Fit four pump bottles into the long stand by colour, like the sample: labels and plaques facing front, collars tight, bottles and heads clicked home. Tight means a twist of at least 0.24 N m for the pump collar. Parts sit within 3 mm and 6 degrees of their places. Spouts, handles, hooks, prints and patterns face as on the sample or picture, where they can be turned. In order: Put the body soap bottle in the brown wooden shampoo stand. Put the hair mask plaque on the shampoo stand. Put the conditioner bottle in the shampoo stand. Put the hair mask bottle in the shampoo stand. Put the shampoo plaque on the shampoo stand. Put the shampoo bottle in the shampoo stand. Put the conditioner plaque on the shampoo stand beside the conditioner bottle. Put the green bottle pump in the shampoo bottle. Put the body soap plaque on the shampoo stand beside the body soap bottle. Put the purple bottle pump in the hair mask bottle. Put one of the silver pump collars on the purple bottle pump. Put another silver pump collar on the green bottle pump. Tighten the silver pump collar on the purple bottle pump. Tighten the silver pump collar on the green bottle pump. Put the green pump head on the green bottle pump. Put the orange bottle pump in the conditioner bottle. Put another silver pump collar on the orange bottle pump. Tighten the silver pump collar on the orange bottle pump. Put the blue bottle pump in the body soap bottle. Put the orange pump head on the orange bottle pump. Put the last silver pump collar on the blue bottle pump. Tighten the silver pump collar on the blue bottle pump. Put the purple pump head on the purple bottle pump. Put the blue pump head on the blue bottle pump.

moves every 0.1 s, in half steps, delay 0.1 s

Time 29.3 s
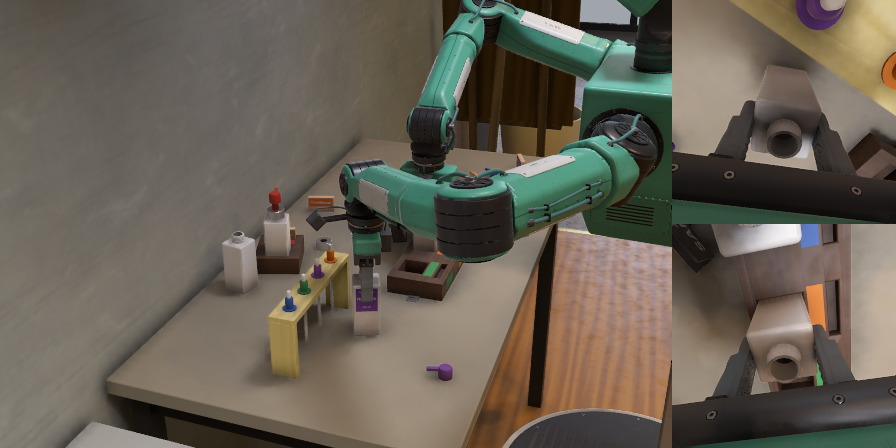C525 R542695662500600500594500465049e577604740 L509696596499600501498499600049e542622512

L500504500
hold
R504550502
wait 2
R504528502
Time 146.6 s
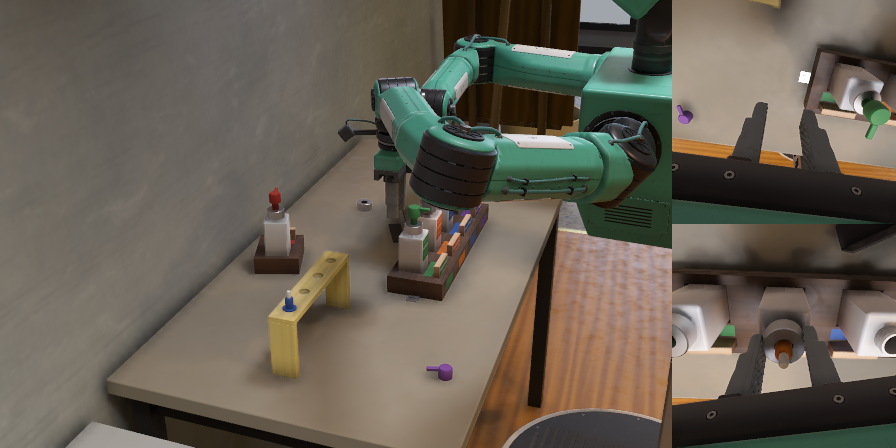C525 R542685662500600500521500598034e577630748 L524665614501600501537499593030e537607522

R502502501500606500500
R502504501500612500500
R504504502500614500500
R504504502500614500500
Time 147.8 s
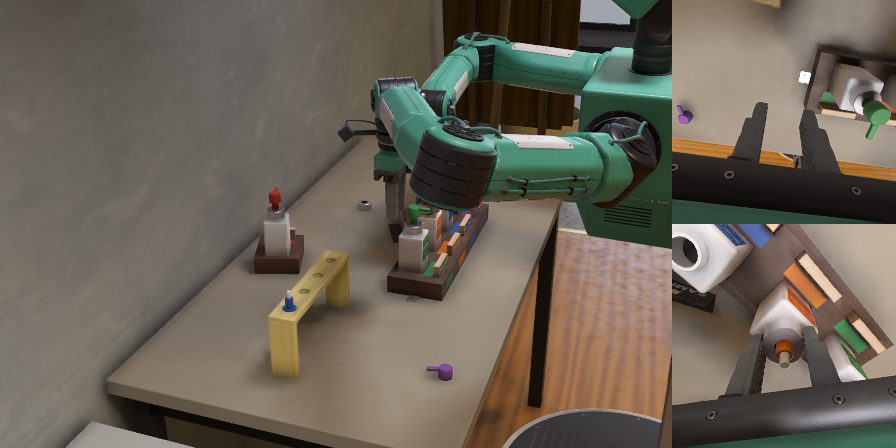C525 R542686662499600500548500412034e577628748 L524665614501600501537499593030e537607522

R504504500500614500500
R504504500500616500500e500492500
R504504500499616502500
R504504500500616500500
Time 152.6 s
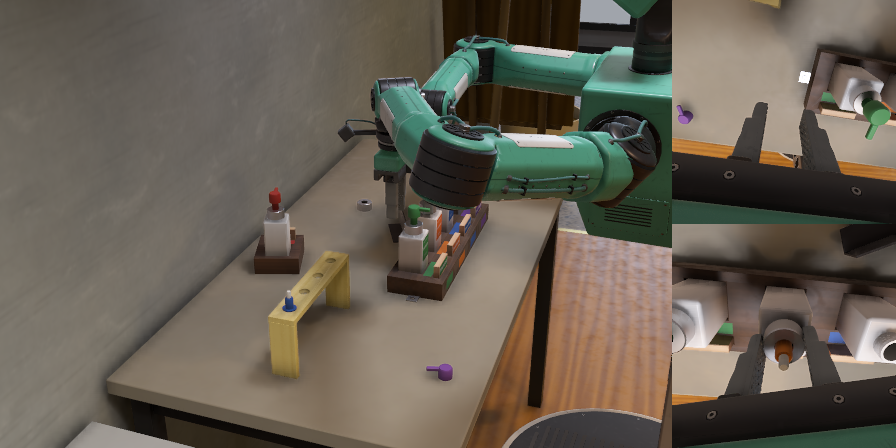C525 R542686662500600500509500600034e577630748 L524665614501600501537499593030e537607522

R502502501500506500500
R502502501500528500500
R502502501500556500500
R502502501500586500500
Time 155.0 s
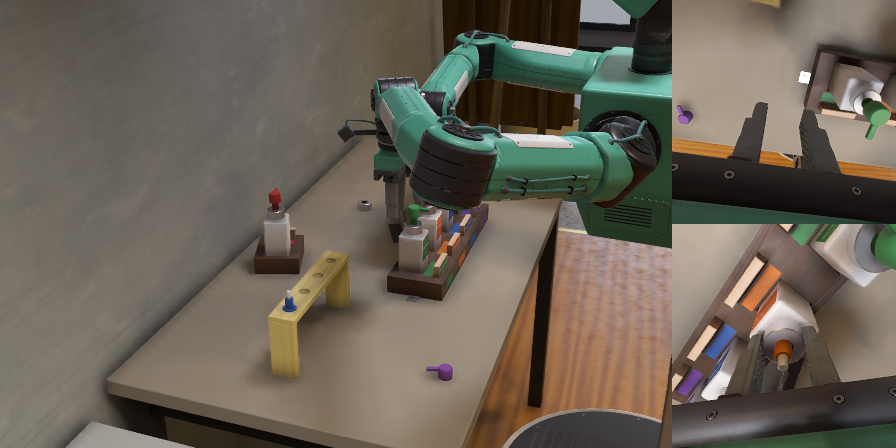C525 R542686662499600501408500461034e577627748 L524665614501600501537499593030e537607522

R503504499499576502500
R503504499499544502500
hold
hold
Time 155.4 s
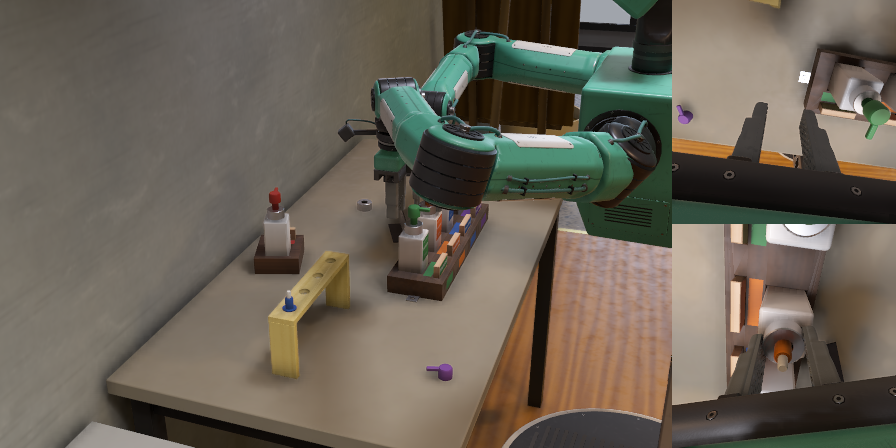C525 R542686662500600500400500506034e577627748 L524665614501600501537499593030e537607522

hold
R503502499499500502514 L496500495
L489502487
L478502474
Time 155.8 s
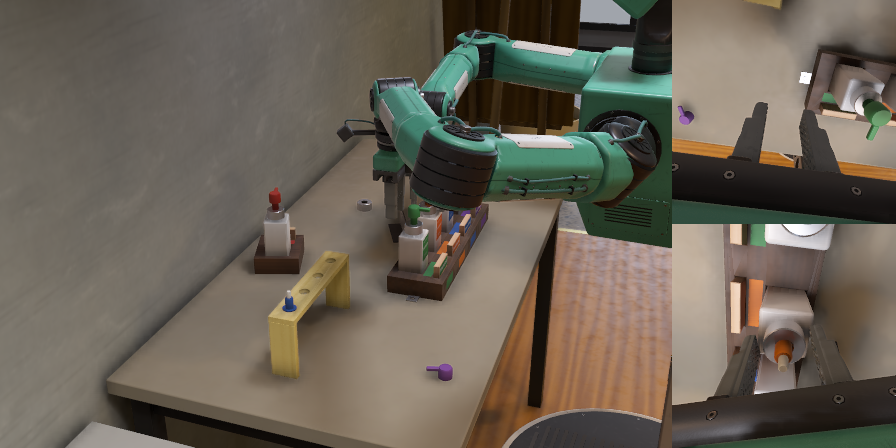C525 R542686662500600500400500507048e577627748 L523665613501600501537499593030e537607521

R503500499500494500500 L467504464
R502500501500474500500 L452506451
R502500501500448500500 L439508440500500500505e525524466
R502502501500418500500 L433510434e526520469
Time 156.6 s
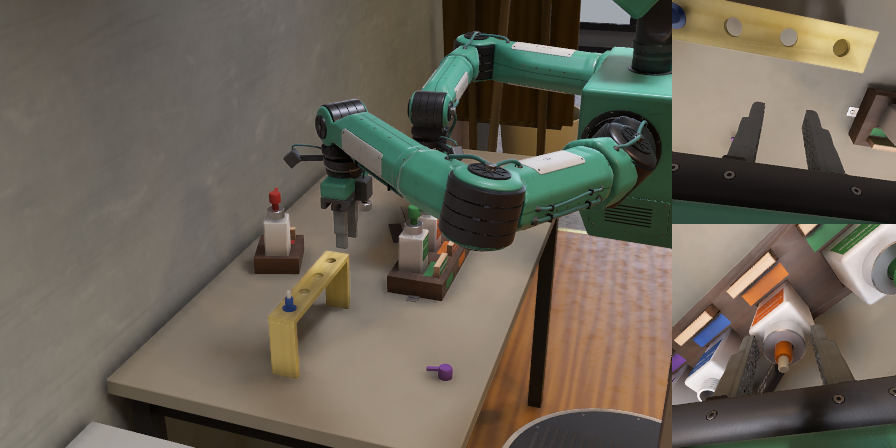C525 R542686662499600501430500428048e577628748 L499669590501600502537498593035e545616510

R504500500500384500500e500498500 L431516431
R504502500500386500500 L433514434
R502502501500386500500 L438512439
R502502501500386500500 L448510449
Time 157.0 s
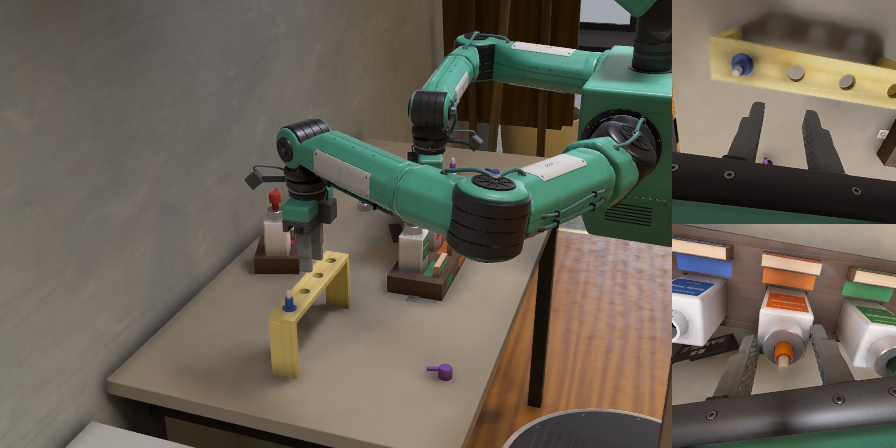C525 R542686662499600500507500400048e577628748 L483672576501600502537498593035e547619508

R502500501500386500500 L462506461
R504500502500384500500 L477504476
R504500502500386500500 L489502487
R502502501500386500500
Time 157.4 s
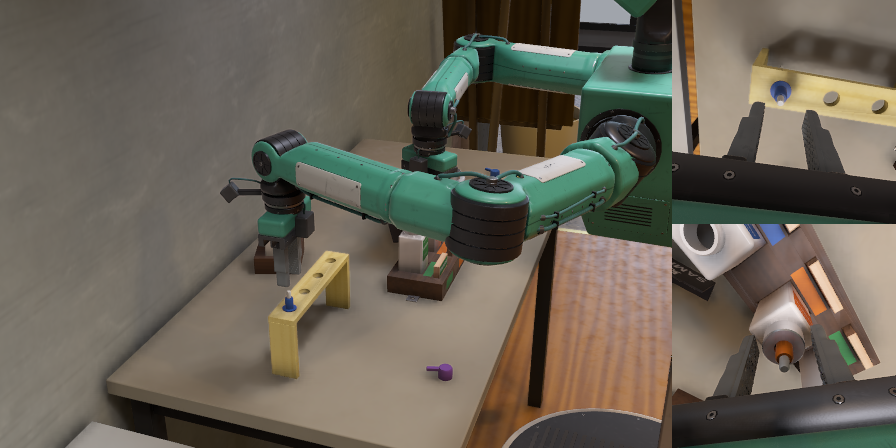C525 R542686662499600500579501439048e577629748 L476673568501600502537498593035e547621508

R503502499500388500500 L500500500
R503502499500386500500
R502500501500386500500
R502500501500384500500e499496497
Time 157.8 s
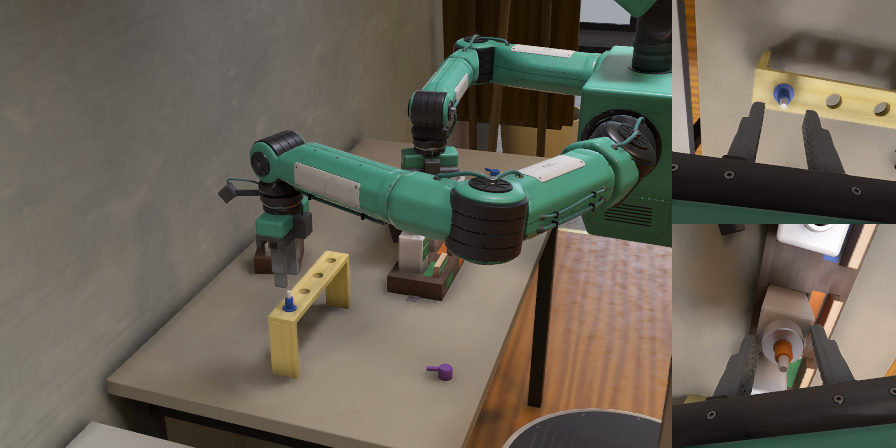C525 R542686661499600500599501516048e577630748 L475673568500600501537499593035e547620508

R504502502500386500500 Le502492501
R504502502500386500500
R504500502500390500500
R502500501500406500500
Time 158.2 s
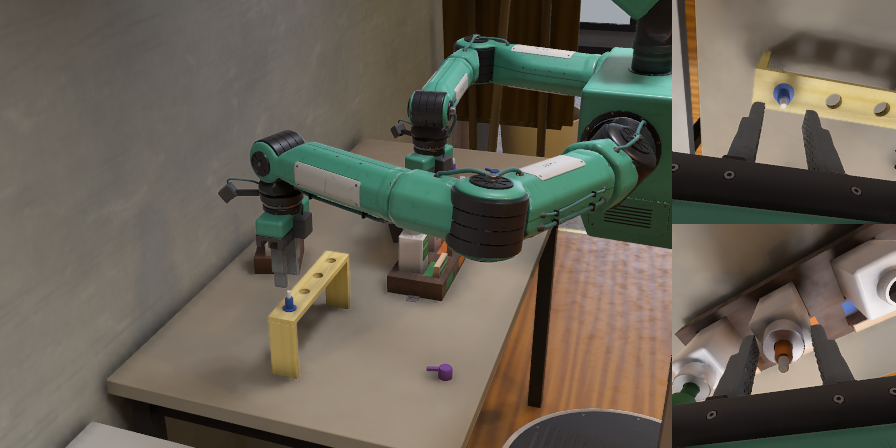C525 R542686662499600500554501584048e577630748 L475673568500600501537499593035e547620508

R502502501500428500500
R502502501500460500500
hold
hold
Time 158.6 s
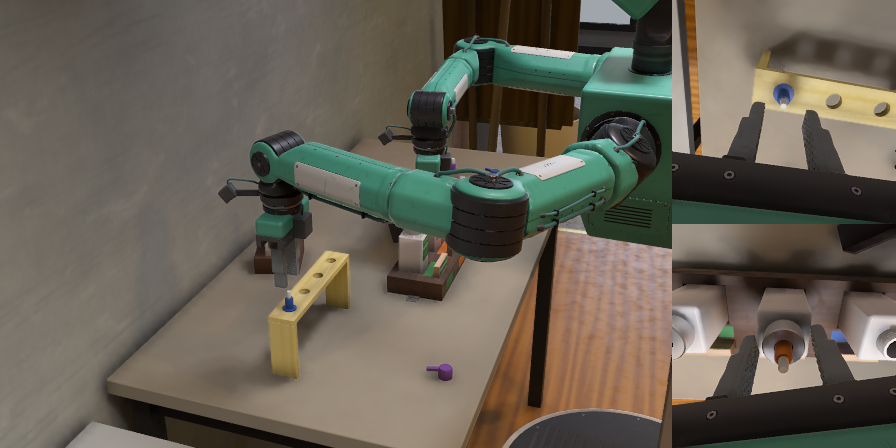C525 R542686662500600500514500599048e577630748 L475673568500600501537499593035e547620508

R503500499502500501477
hold
R504502502500500500500
hold
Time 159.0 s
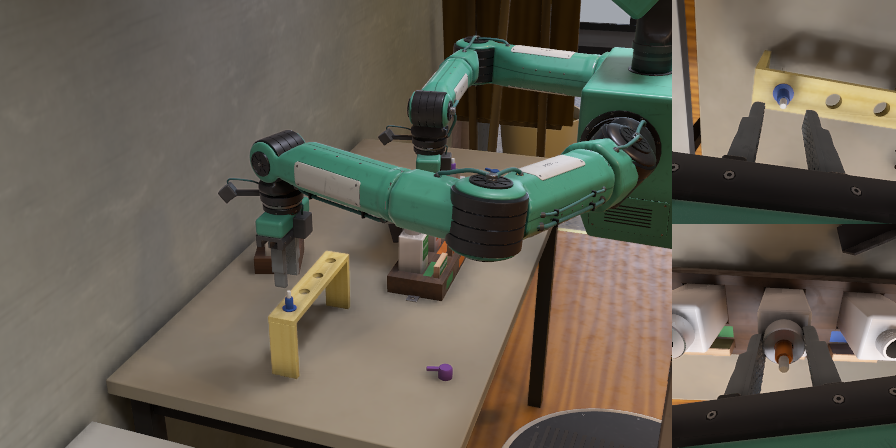C525 R542686662499600500513500599035e577630748 L475673568500600501537499593035e547620508

hold
hold
R502502501500524500500 L504512500499500502500
R502502501500552500500 L505526498
R502502501500582500500 L505544498
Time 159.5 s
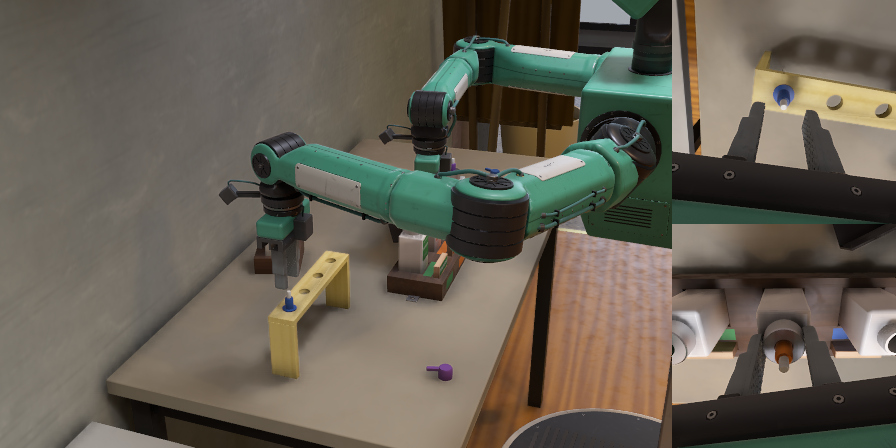C525 R542686662500600500525500597035e577630748 L475675568500600501537499593035e547620508

R502504501500602500500 L503554499
R502504501499612502500 L502548501
R504504502499614502500 L502532501500500500465
R504504502499614502500 L504516502
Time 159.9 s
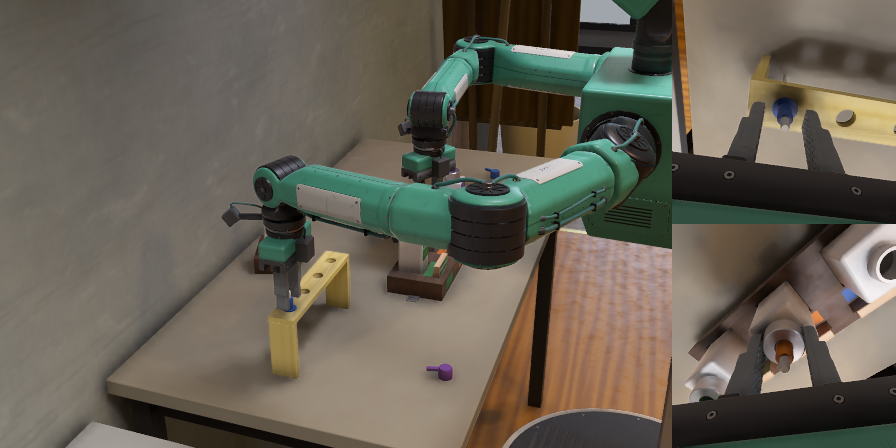C525 R542686662500600500583500555035e577630748 L475685567500600501537499593035e547622508

R504504502499614502500
R504504502499614502500
R504504502499614502500
R504504502499616502500e503492504
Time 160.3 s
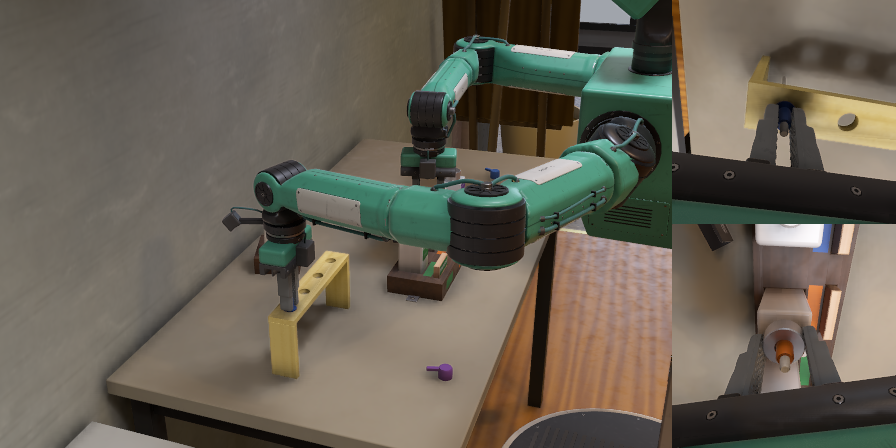C525 R542687662500600500594500465035e577630748 L475686568500600501537499593011e547623508

R504504502499614502500 Le500496500
R504504502500614500500
R504504500500618500500 L502502501
R503504499500618500500
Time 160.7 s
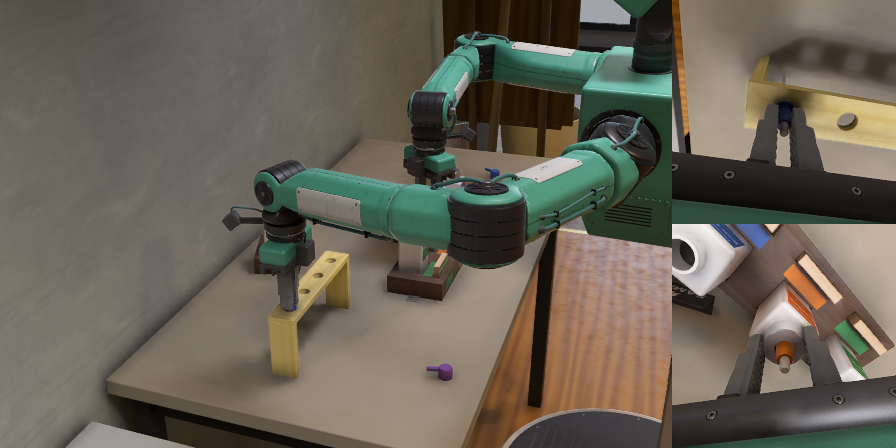C525 R542687662499600500548500412035e577628748 L476686568500600501537499593011e547622508

R502504501500616500500
R502504501500618500500
R502502501500618500500
R502502501500620500500
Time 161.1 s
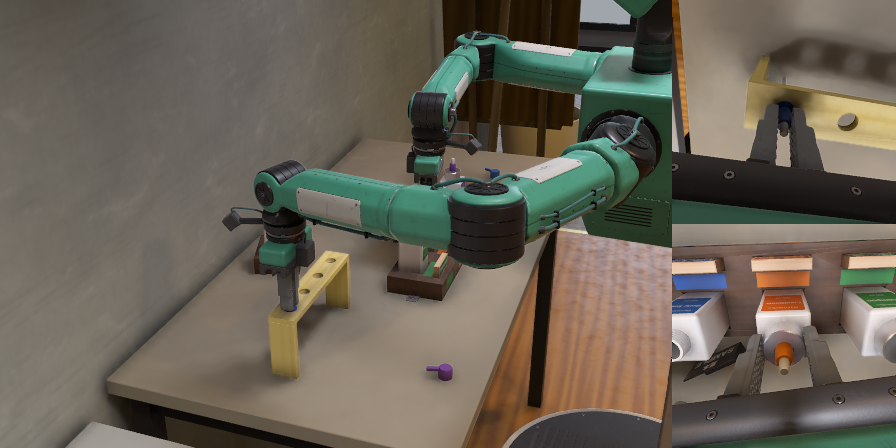C525 R542687662499600500458500409036e577628748 L475686568500600501537499593011e547622508

R502502501500614500500
R502502501500594500500
R504502502500574500500
R504502502500540500500
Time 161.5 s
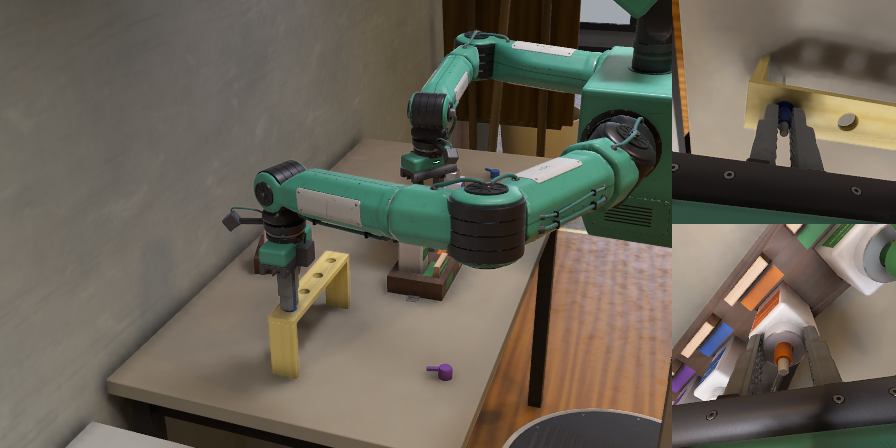C525 R542687662499600500413500451035e577627748 L475686568500600501537499593011e547622508

hold
R504502502500506500500
hold
hold
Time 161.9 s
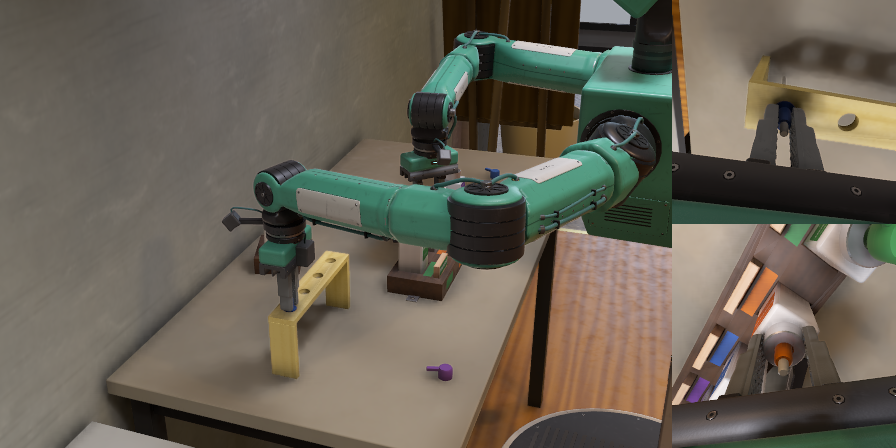C525 R542687661499600500408499460034e577627748 L475686567500600501537499593011e547622508

R504502502500504500518 L502488501
L502472501
L504446502
R502500501 L504422502
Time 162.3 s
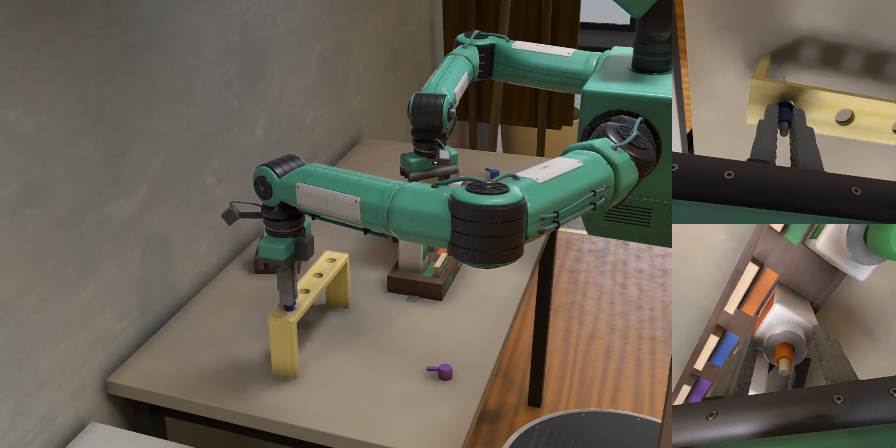C525 R542687662499600500408500462052e577627748 L475682568500600501537499593011e547622508

L504398502
R502498501 L503382504
R502486501 L507376508e492462514
R502468501 L514378517e490456518
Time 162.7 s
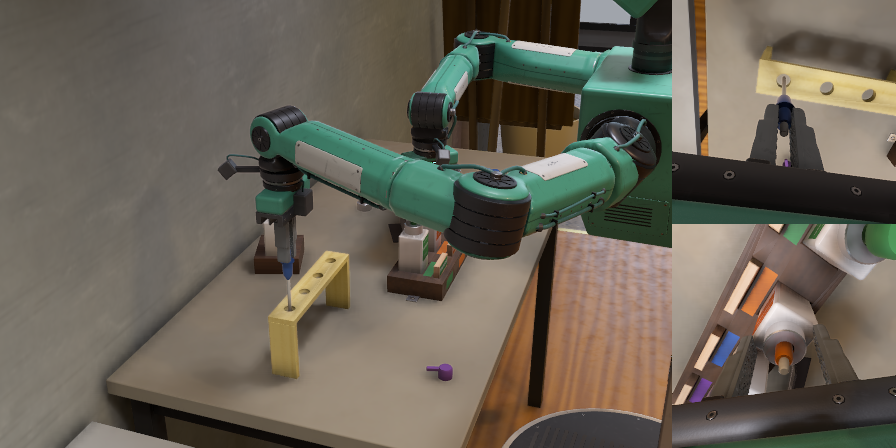C525 R542687662500600500407500462052e577627748 L476660568500600501537499593011e547619508

R504440505500498500500 L527392538e489456521
R510416510500494500500 L540412560e488460523
R522412530499480502500 L555438582e487462525
R538428552500466500500 L566466597
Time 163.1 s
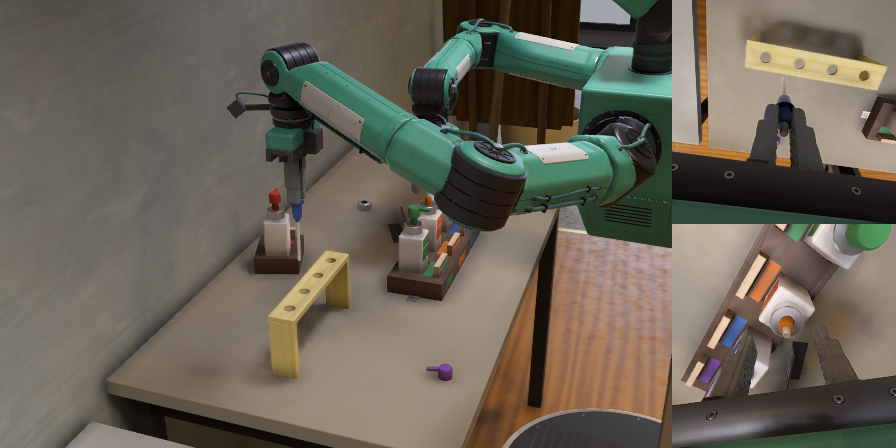C525 R544670664499600500410499456052e580618751 L483638579500600501537500593011e544608513

R554456577500452500500 L568484605
R568480594500440500500 L569496608
R577502605501432498500 L571502609e477462542
R581512610501428498500 L571502609e477458547
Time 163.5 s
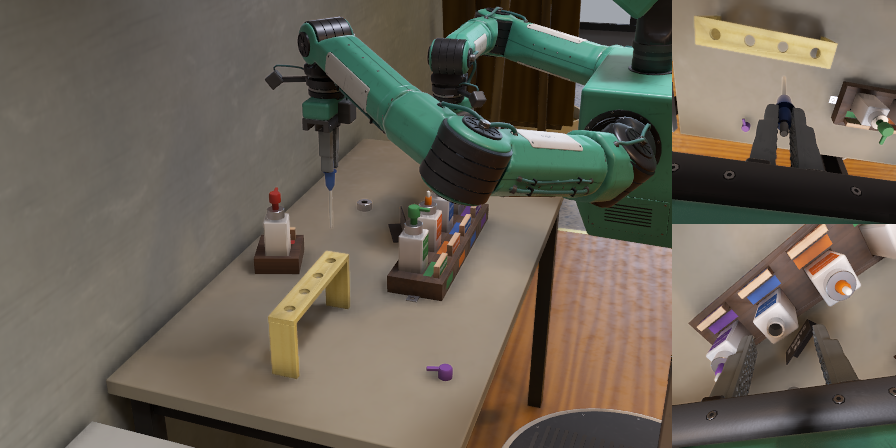C525 R555664680499600500430499428052e589617763 L496635598500600500537500593011e541603519

R582524613503428499500 L570502606e475458555
R582536613502430501494 L570502606e471460562
R583546611501430498500 L569502608e472456569
R583554611501430498500 L571500609e473454579
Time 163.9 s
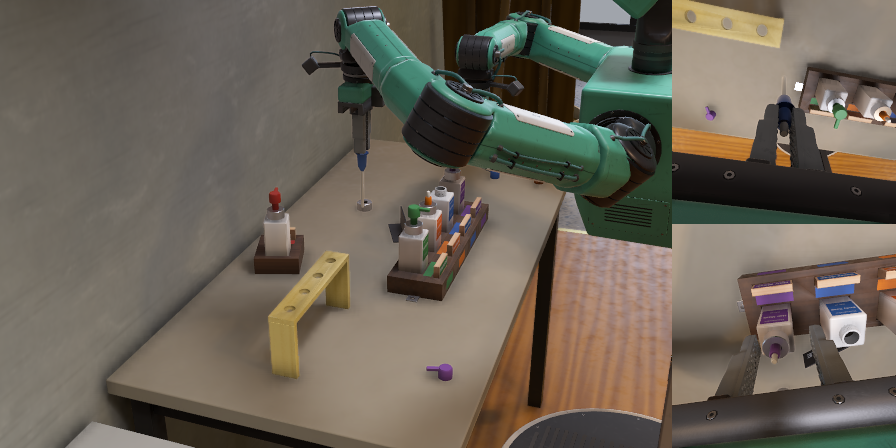C525 R571670703498600500475500403046e611624783 L510636621500600500537500593011e536594530

R582562608501430498500 L572502607e475456584
R582568604501432498500 L570502606e479458589
R580572600501436498500 L568502605e483458595
R579574597500438500500 L567502602e487460600
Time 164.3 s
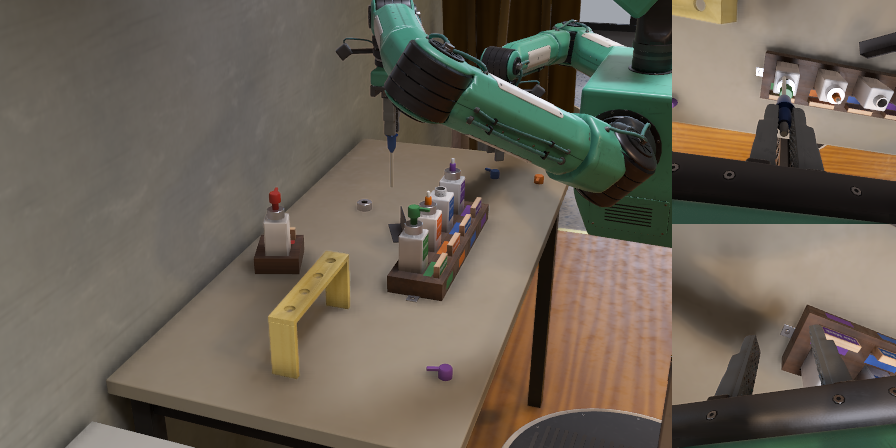C525 R589683726499600500525501403046e644633796 L525636643500600500537500593011e531585548

R582570597502436501500 L567502602502500501500e492462603
R585566599502432501500 L568506605e495468609
R588558602501430498500 L568522605e496478612
R588550602501432498500 L566542600e496490612
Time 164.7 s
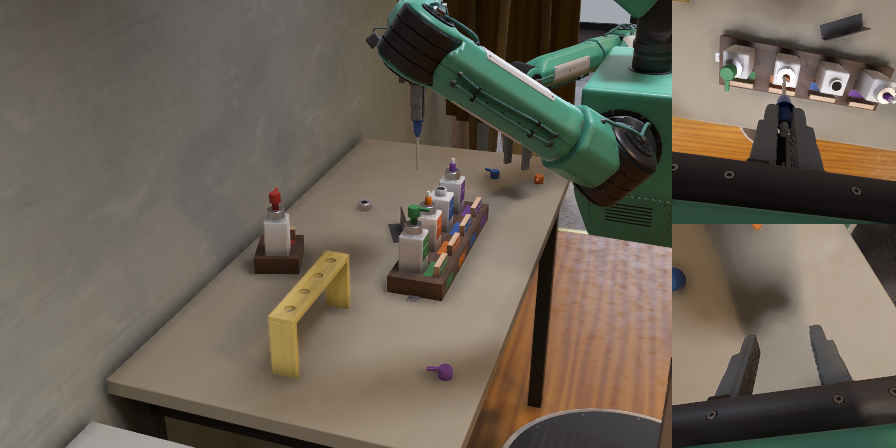C525 R606697747499600501566501425046e681636796 L539636665500600500537500593011e529576570

R578540590503438499500 L557562588e496502605
R567530573502446501500 L548572571e496512591
R546520550500462500500 L532560549e497514564
R528512529501478498500 L517538527e498510538
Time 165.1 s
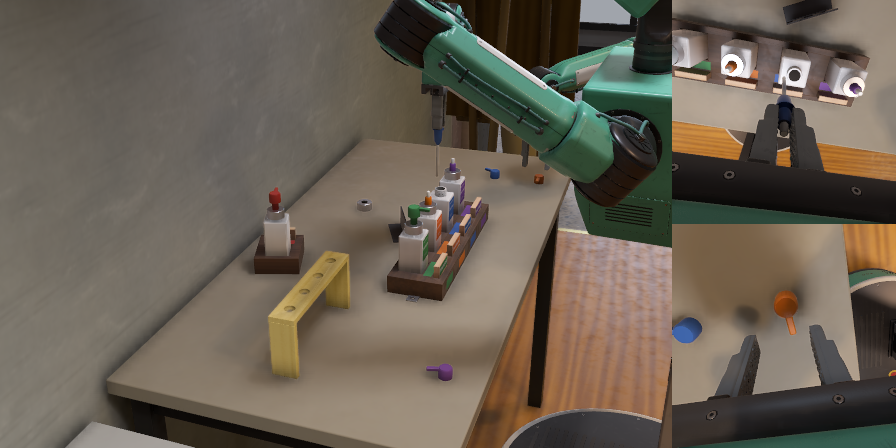C525 R622705765499600501591501458046e709632787 L551649683501600500537500593011e528576593

R512504511 L506518510
hold
hold
hold
hold
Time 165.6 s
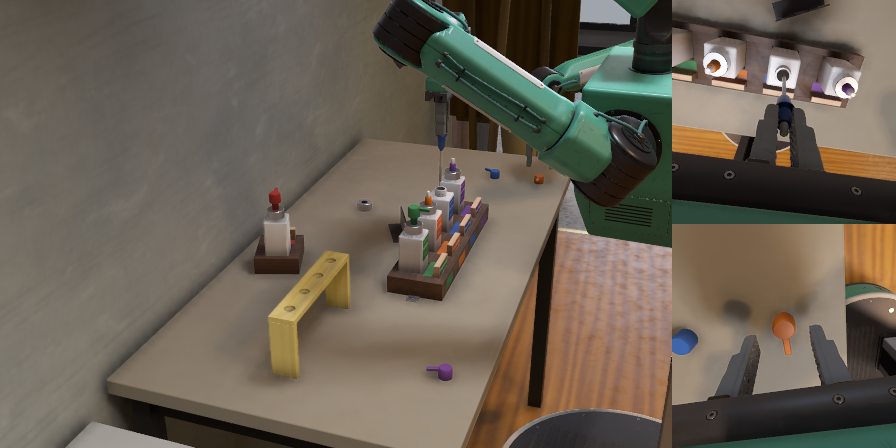C525 R624706767500600501593500464046e713631785 L552652686501600500537499593011e528577598

hold
R498502495 L500500496
L499500493
R499500497500498500500
R501500498
L503502499
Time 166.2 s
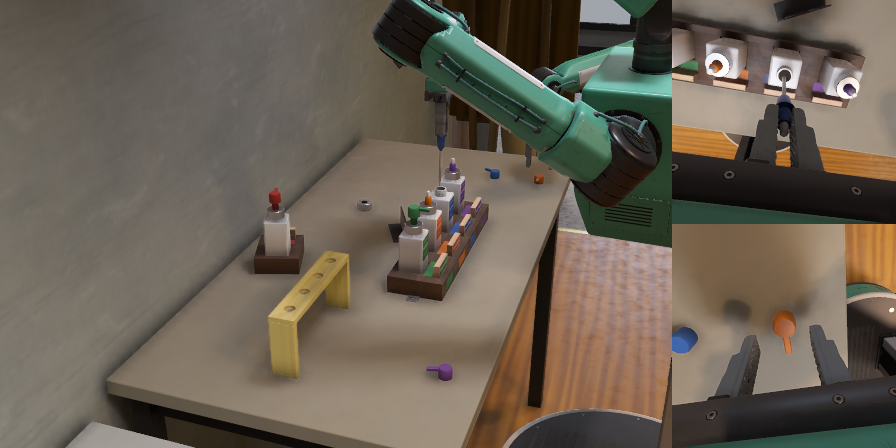C525 R624706767500600501593500465046e712631785 L552652685501600500537499593011e528577597

hold
R501508498500504500500 L503510499
R502518496499506502500 L505520498
R502532496 L505530498
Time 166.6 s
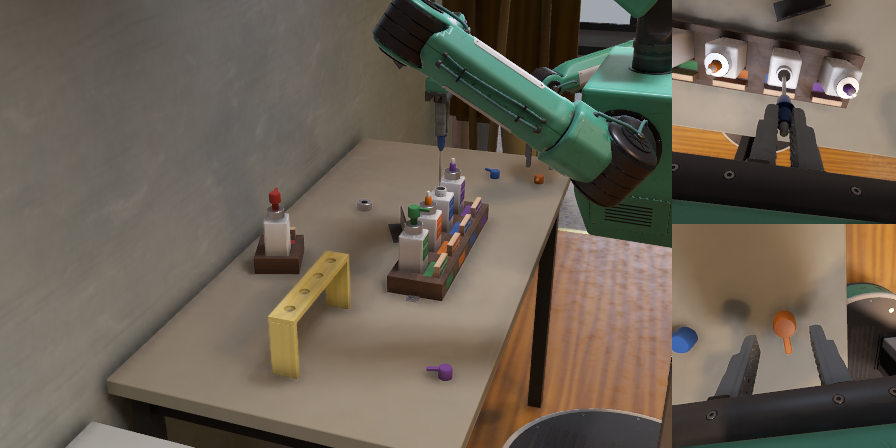C525 R624706767500600501593500464046e712631785 L552653685501600500537499593011e528578598

R504544497 L504536497
R501540498 L501546498
R501526498500500500460 L501558498e491520513
R501514498500500500460 L501564498e490522518
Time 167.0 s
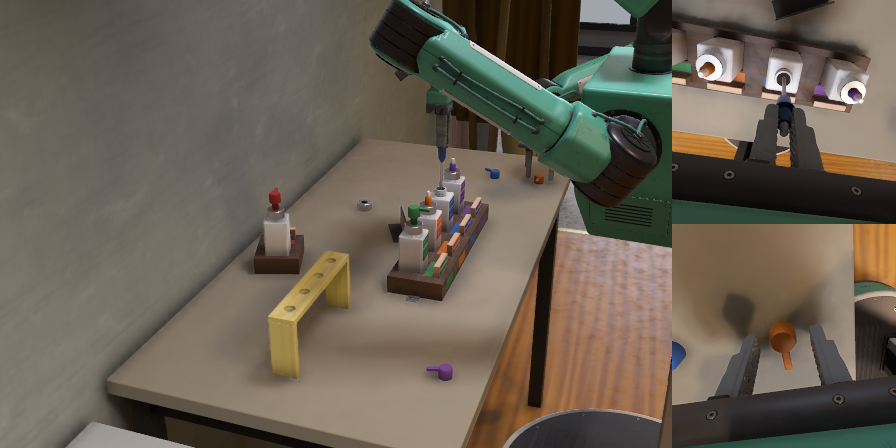C525 R624714767500600501593501462046e711631786 L553660685501600500537499593011e526581599

R501508498502500501468 L502566496e489524517
L501560498e490524515
R501506498500500500500 L501554498e491522513
L501540498e494516511
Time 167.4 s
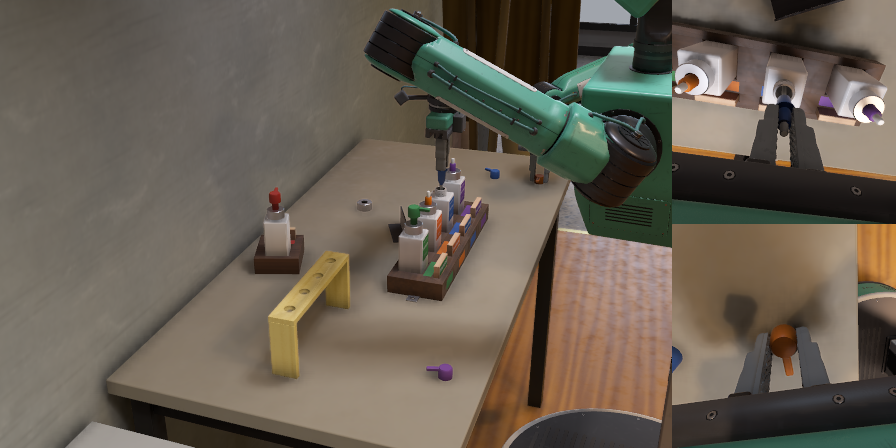C525 R624715767499600501593501462023e710632786 L553673685501600500537499593011e524586603

L501532498e495514509
L501526498e496510507
L501520498
L501514498
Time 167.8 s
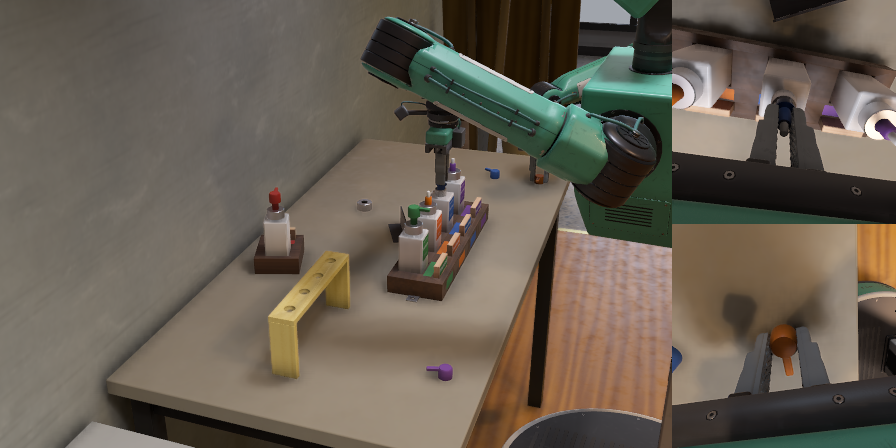C525 R624715767500600501593501462023e710632786 L553681685501600500537499593011e523589605

L501512498
hold
hold
R499492497 L501504498500500500519
